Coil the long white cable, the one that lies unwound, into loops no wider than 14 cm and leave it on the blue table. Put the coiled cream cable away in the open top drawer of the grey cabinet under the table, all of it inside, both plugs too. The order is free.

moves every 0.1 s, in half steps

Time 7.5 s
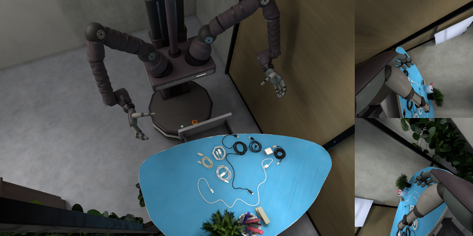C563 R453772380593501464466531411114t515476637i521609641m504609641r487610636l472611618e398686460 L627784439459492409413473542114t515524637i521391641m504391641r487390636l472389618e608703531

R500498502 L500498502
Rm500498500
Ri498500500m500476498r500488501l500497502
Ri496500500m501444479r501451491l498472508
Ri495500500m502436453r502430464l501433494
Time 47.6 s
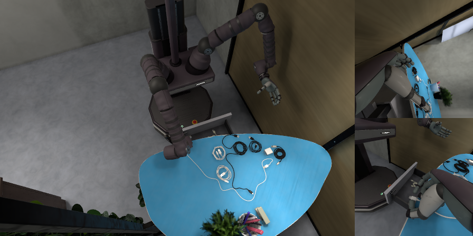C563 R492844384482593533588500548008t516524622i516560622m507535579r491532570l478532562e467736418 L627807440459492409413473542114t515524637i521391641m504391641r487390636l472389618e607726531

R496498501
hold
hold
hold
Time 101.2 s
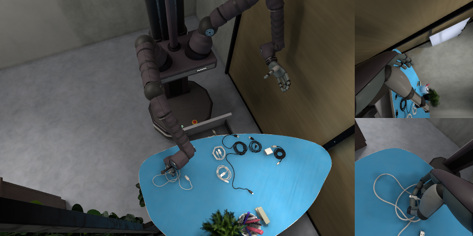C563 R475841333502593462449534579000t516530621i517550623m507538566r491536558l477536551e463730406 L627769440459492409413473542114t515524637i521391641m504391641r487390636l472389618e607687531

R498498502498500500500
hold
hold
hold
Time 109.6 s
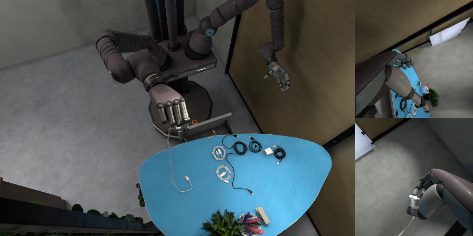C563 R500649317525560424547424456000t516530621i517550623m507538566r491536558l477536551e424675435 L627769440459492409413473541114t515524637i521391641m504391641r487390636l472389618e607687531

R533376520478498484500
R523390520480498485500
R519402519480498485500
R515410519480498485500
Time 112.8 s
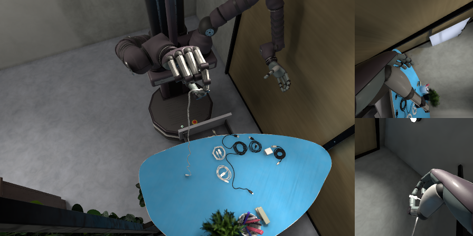C563 R515606318539512409517402494000t516530621i517550623m507538566r491536558l477536551e445680427 L627769439459492409413473541114t515524637i521391641m504391641r487390636l472389618e607687531

R512496500486500490500
R504500501494502497500
R500500502502502502500
R497502506509502506500
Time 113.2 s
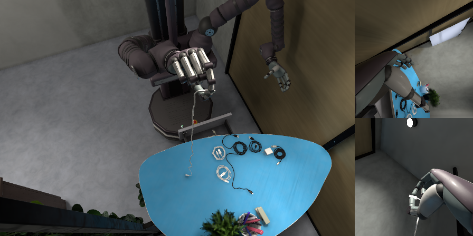C563 R517605318539506408514401499000t517530621i517550623m507538566r491536558l477536551e447679428 L627769440459492409413473542114t515524637i521391641m504391641r487390636l472389618e607687531

R494506509514500510500
R495512519522498516500
R495516532525496518500e477472527
R494516550527494523500e465462539
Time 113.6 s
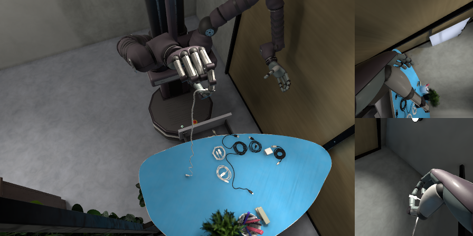C563 R517607320539518409521403490000t517530621i517550623m507538566r491536558l477536551e446677430 L627769439459492409413473542114t515524637i521391641m504391641r487390636l472389618e607687531

R491516565527492523500
R487518579524490524500
R486520587522488524500
R484524595520488526500
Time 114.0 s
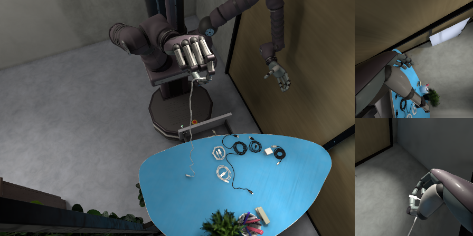C563 R516611331539535415533408478000t517530621i517550623m507538566r491536558l477536551e437670438 L627769440459492409413473542114t515524637i521391641m504391641r487390636l472389618e607687531

R484530597518490525500
R486540599518492525500
R486550599518494525500
R488562597518496525500
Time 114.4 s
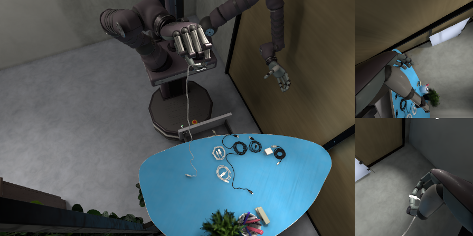C563 R514618347538548421547416471000t517530621i517550623m507538566r491536558l477536551e427664450 L627769440459492409413473542114t515524637i521391641m504391641r487390636l472389618e607687531

R489570591520498526500
R488574583520502524500
R488572571518504523500
R485558556515506519500
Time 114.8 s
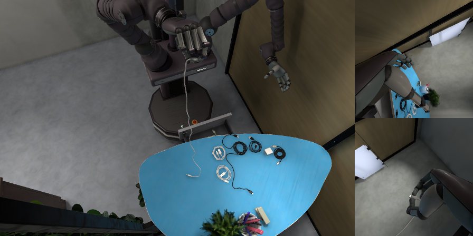C563 R513630360530560426557427463000t517530621i517550623m507538566r491536558l477536551e421659464 L627769440459492409413473542114t515524637i521391641m504391641r487390636l472389618e607687531

R483544542510506516500
R479530531506508513500
R478522523504508511500
R481514515505506509500
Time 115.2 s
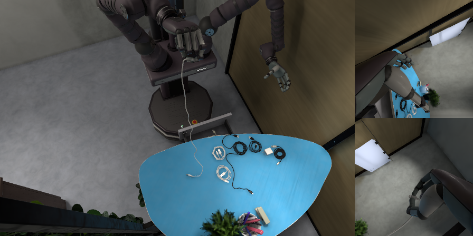C563 R510636366522566428561433458000t517530621i517550623m507538566r491536558l477536551e421656473 L627769440459492409413473542114t515524637i521391641m504391641r487390636l472389618e607687531

hold
hold
hold
hold
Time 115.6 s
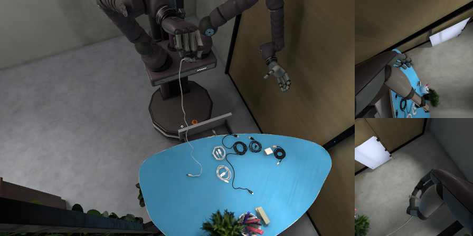C563 R509638367520567429562435456000t517530621i517550623m507538566r491536558l477536551e421656474 L627769440459492409413473542114t515524637i521391641m504391641r487390636l472389618e607687531

hold
hold
hold
hold
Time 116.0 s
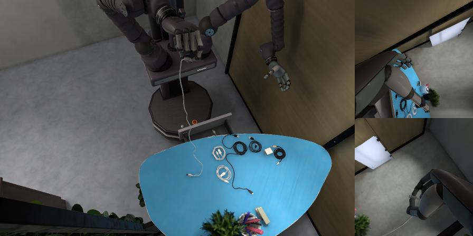C563 R509638367520568429562435456000t517530621i517550623m507538566r491536558l477536551e421656474 L627769440459492409413473542114t515524637i521391641m504391641r487390636l472389618e607687531

hold
hold
hold
hold
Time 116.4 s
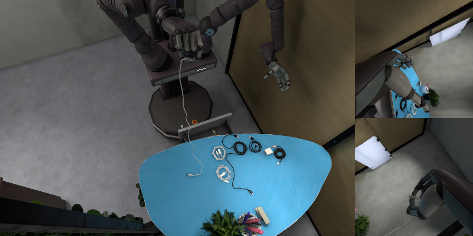C563 R509638367520567429562435456000t517530621i517550623m507538566r491536558l477536551e421656474 L627769440459492409413473542114t515524637i521391641m504391641r487390636l472389618e607687531

hold
hold
hold
hold
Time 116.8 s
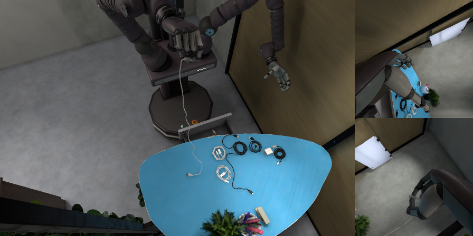C563 R509638367520567429562435456000t517530621i517550623m507538566r491536558l477536551e421656474 L627769440459492409413473542114t515524637i521391641m504391641r487390636l472389618e607687531

hold
hold
hold
hold
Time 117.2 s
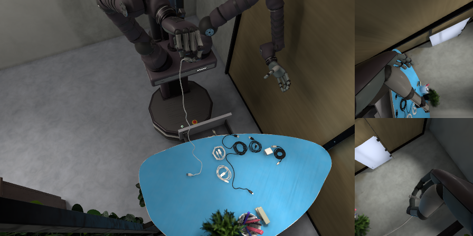C563 R509638367520567429562435456000t517530621i517550623m507538566r491536558l477536551e421656474 L627769440459492409413473542114t515524637i521391641m504391641r487390636l472389618e607687531

hold
hold
hold
hold
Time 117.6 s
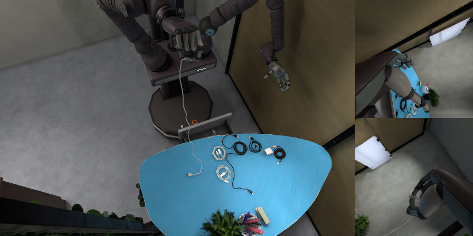C563 R509638367520567429562435456000t517530621i517550623m507538566r491536558l477536551e421656474 L627769440459492409413473542114t515524637i521391641m504391641r487390636l472389618e607687531

hold
hold
hold
hold
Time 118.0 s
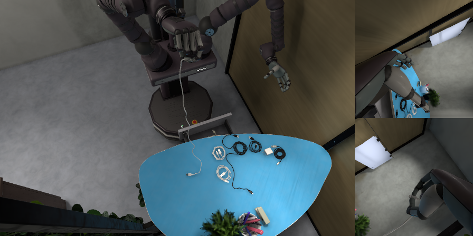C563 R509638367520567429562435456000t517530621i517550623m507538566r491536558l477536551e421656474 L627769440459492409413473542114t515524637i521391641m504391641r487390636l472389618e607687531

hold
hold
hold
Rt500511495i502488493
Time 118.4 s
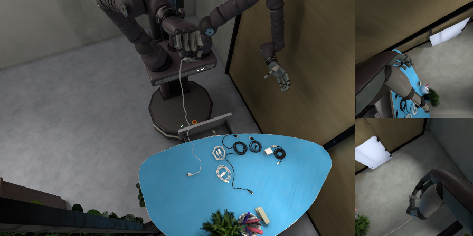C563 R509638367520567429562435456000t517530621i517550623m507538566r491536558l477536551e421656474 L627769440459492409413473542114t515524637i521391641m504391641r487390636l472389618e607687531

hold
hold
hold
hold
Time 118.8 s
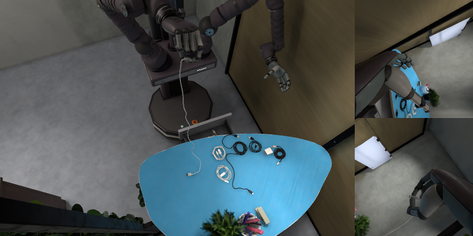C563 R509638367520567429562435456000t516530621i517550623m507538566r491536558l477536551e421656474 L627769440459492409413473542114t515524637i521391641m504391641r487390636l472389618e607687531

hold
hold
hold
hold
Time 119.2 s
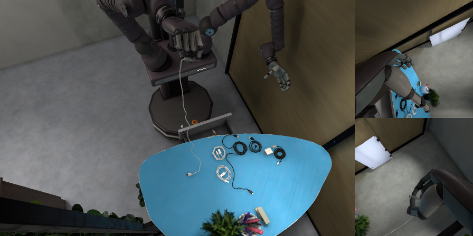C563 R509638367520567429562435456000t516530621i517550623m507538566r491536558l477536551e421656474 L627769440459492409413473542114t515524637i521391641m504391641r487390636l472389618e607687531

hold
hold
hold
hold
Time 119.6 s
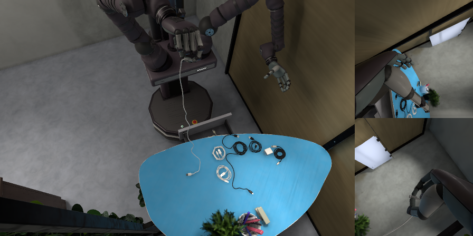C563 R509638367520567429562435456000t516530621i517550623m507538566r491536558l477536551e421656474 L627769440459492409413473542114t515524637i521391641m504391641r487390636l472389618e607687531

hold
R483508507505502505500
R467520513510508512500
R442538519517514521500
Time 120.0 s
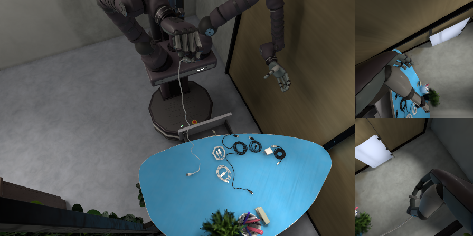C563 R507639368517569430563438453000t516530621i517550623m507538566r491536558l477536551e422656475 L627769439459492409413473542114t515524637i521391641m504391641r487390636l472389618e607687531

R423550524522520526500
R406560519528526529500
R393566511528528527500
R389568498529530523500
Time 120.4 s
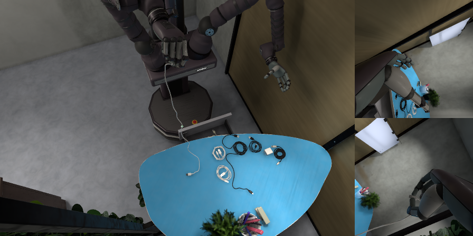C563 R493649371498579439564454438000t516530621i517550623m507538566r491536558l477536551e423654482 L627769440459492409413473542114t515524637i521391641m504391641r487390636l472389618e607687531

R387570487527528521500
R388570476524526516500
R390572464520522515500
R394572452514520512500
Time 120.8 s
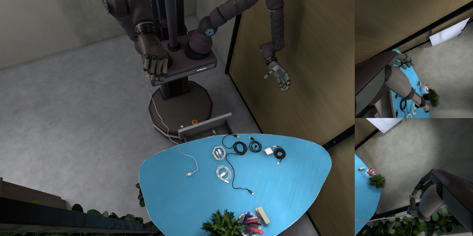C563 R475660368482586452558469424000t516530621i517550623m507538566r491536558l477536551e423654485 L627769440459492409413473542114t515524637i521391641m504391641r487390636l472389618e607687531

R398572443508518511500
R405572434503514509500
R413574427499510506500
R420574418495506503500
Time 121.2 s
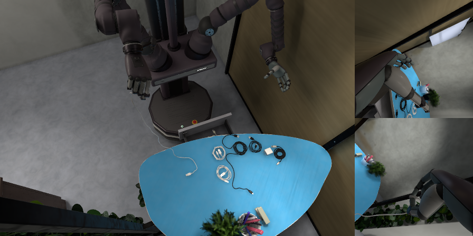C563 R459672358474586457552475419000t516530621i517550623m507538566r491536558l477536551e421655482 L627769440459492409413473542114t515524637i521391641m504391641r487390636l472389618e607687531

R427576411494504499500
R439574405492502497500
R449576400493500495500
R463576395491496492500
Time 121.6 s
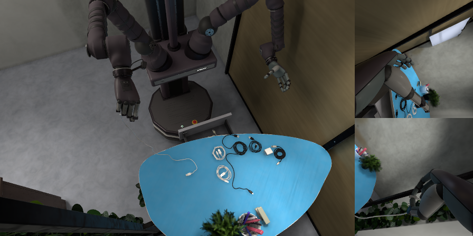C563 R449684343474585455551472419000t516530621i517550623m507538566r491536558l477536551e418657473 L627769440459492409413473542114t515524637i521391641m504391641r487390636l472389618e607687531

R473576392489494490500
R485576392490492488500
R493576392490492486500
R506576391492492485500e465568393
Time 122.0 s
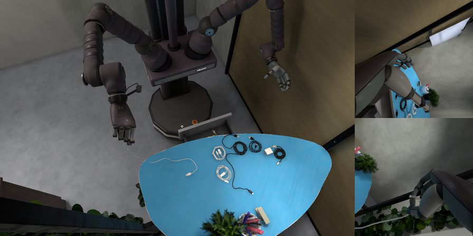C563 R446697325481584450552465422000t516530621i517550623m507538566r491536558l477536551e413664459 L627769439459492409413473542114t515524637i521391641m504391641r487390636l472389618e607687531

R518576391493490483500e464582389
R529574395493490483500e468592387
R541574401493488483500
R554572407492488485500
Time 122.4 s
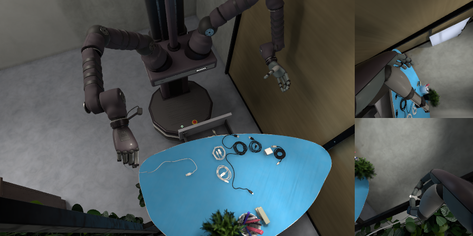C563 R451709307491584446553458426000t516530621i517550623m507538566r491536558l477536551e408678441 L627769439459492409413473541114t515524637i521391641m504391641r487390636l472389618e607687531

R565572413494486487500e505606397
R575572423496484489500
R580570434495482493500
R577564448497482495500e528598426
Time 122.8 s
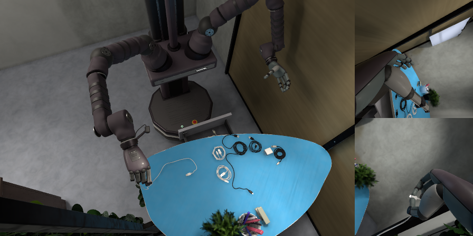C563 R463721294501583444556453432000t516530621i517550623m507538566r491536558l477536551e410694425 L627769439459492409413473541114t515524637i521391641m504391641r487390636l472389618e607687531

R571554461496482499500
R557542473498484500500
R543530483498488502500
R526516492498492502500
